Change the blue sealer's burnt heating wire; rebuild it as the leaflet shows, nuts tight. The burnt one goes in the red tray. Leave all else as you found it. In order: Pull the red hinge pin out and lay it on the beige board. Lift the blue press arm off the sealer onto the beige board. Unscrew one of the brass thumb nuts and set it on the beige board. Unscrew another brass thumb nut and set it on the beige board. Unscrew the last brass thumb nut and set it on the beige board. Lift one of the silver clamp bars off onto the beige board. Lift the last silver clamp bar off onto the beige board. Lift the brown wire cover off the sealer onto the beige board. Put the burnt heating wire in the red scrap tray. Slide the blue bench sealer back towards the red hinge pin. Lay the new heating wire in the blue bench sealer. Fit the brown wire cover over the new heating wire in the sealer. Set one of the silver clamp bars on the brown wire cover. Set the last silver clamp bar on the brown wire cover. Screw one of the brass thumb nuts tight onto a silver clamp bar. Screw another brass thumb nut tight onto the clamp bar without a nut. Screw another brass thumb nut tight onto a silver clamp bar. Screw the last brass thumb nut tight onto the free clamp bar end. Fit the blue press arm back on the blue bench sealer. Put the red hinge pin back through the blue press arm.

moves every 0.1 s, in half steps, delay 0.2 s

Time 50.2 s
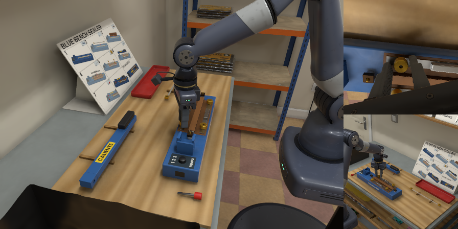C533 R510618423500600500484500599022e579511418

hold
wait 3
R500500500500450500500
R500498500500400500500
R500498500500384500500
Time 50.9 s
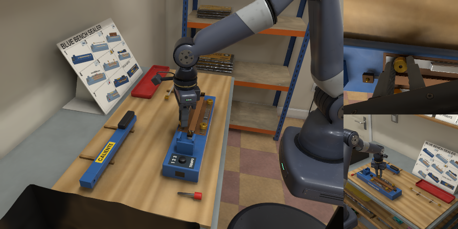C533 R510618423500600500469500595021e579511418

R500498500500382500500
R500498500500382500500
R502498500498382500500
R502498500498382500500
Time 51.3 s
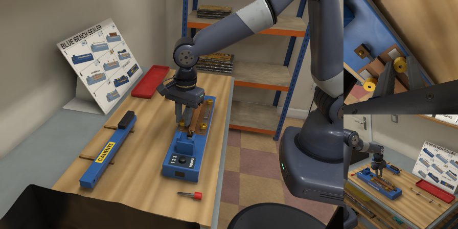C533 R510618423500600501407500537021e579511418

R502500500500384500500
R502498500500380500500
R502498500500380500500
R502498500500382500500
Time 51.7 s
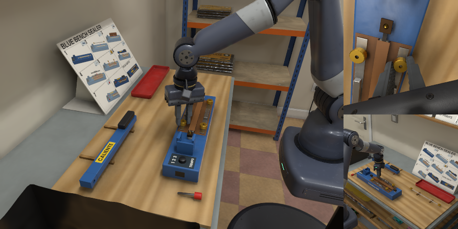C533 R510618423500600500414500450021e579511418

R502500500500384500500
R502500500500382500500
R502498500500382500500
R502498500500384500500
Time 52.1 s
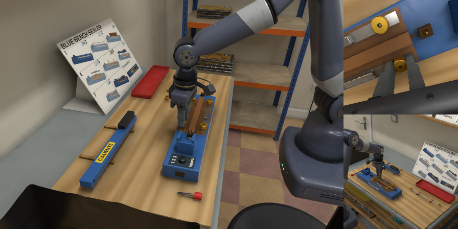C533 R510618423499600500485500401021e579511418

R502498500500384500500
R502498500500382500500
R502498500500382498500
R502498500500382500500
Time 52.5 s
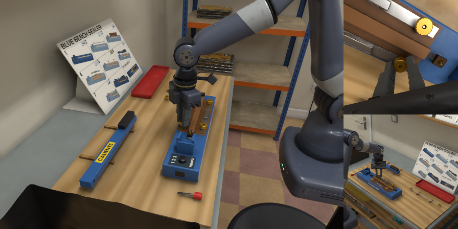C533 R510618423499600500568500427021e579511418

R502498502500382500500
R502498502500382500500
R502500502500382500500
R502498502500382500500
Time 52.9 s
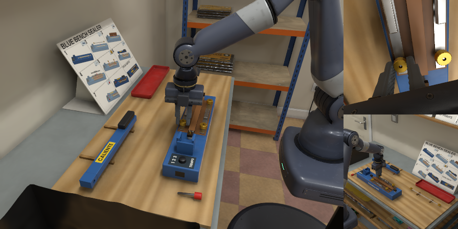C533 R510618423500600500600500508021e579511418

R502498502500382500500
R502498500500382500500
R502500500500390500500
R500500500500432500500
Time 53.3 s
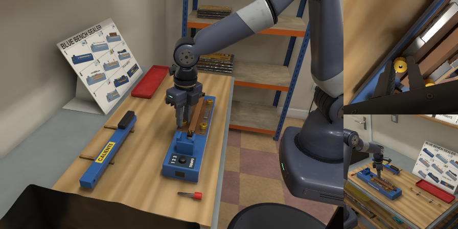C533 R510618423500600500556500583021e579511418

hold
hold
hold
R500500500500500500510
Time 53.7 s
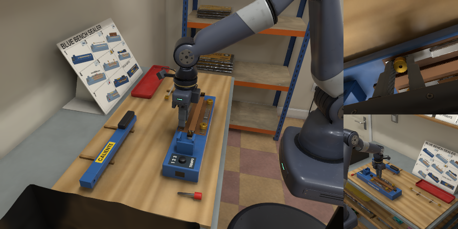C533 R510618423500600500529500596021e579511418

hold
hold
R502498502
R502496502500528500500
R502490500500576500500
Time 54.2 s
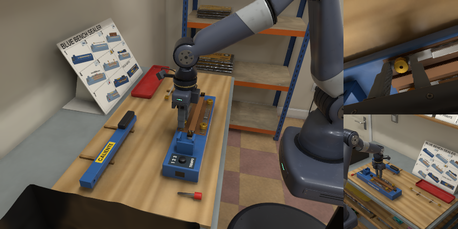C533 R510618423500600500529500596031e579511418

R502490500500608500500
R504494500500616500500
R502498502500616500500
R502500502500618500500
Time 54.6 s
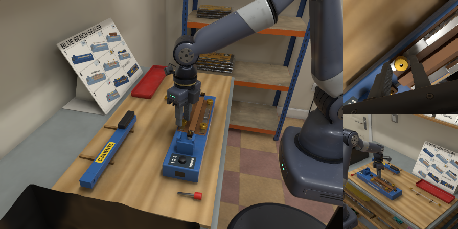C533 R510616423500600500578500563031e580510418

R502500500500616500500
R502500500500618500500
R502498500500620500500
R502498502500618500500
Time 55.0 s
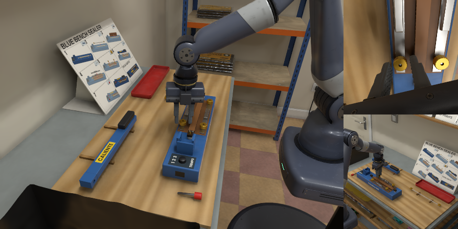C533 R510616423500600500598500479031e580510418

R502498502500616500500
R500500502500618500500
R500500500500618500500
R502500500500618500500
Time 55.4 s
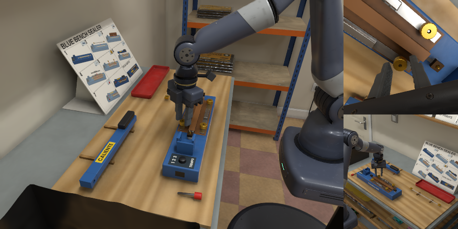C533 R510616423500600500545500411031e580510418

R502498500500616500500
R502498502500618500500
R502498502500618500500
R502500502500620500500
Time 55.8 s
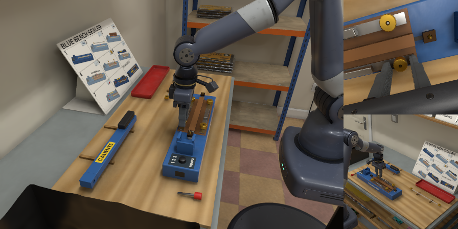C533 R510616423500600500458500409031e579510418

R502500500500618500500
R502498500500618500500
R502498500500616502500
R500498502500618502500
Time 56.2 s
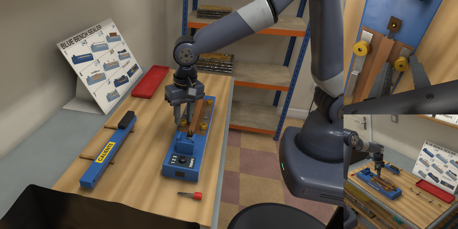C533 R510616423501600500403501477031e579511418

R502498502500618500500
R502500500500616500500
R502502500500618500500
R502506500500618500500
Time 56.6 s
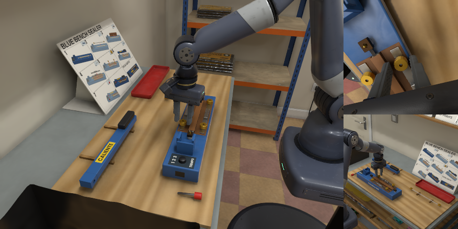C533 R510616423500600500421500561031e580510418

R502506502500590500480
R502504502500544500500
hold
R502500500
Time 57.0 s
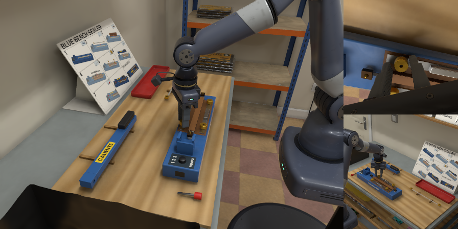C533 R510618423500600500483500599022e579511418

R502500500500472500500
R502500500500424500500
R502500500500392500500
R502500500500382500500
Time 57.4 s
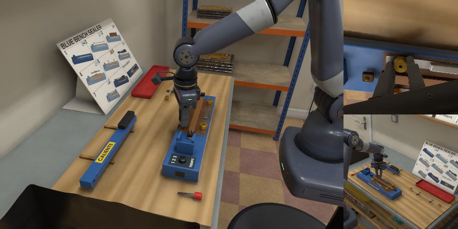C533 R510618423500600500469500595021e579511418

R502500500500384500500
R502500498500382500500
R502500498500382500500
R502500498500382500500
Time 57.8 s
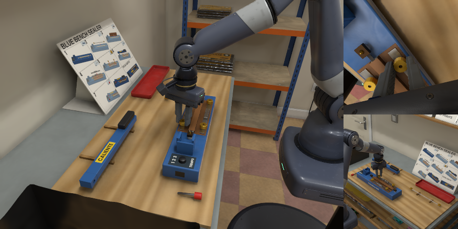C533 R510617423500600500407500537021e579511418

R502500498498382500500
R502500498498382500500
R502500498498384500500
R504500498498382500500
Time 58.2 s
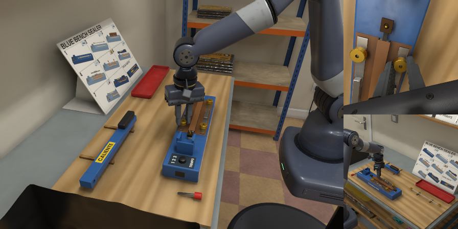C533 R510617423500600500413500450021e579511418

R504500498498382500500
R504500500500382500500
R504500500500382500500
R504500500500382500500
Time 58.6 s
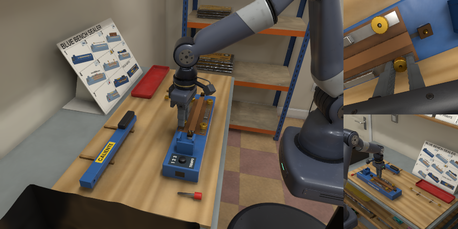C533 R510617423499600500485500401021e579511418

R504500500500382498500
R504500500500382498500
R504500500500382500500
R504500500498382500500
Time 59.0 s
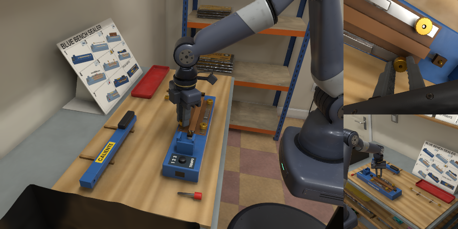C533 R510617423500600500568500427021e579511418

R504500500498380500500
R502500500500382500500
R502500500500384500500
R502500500500382500500
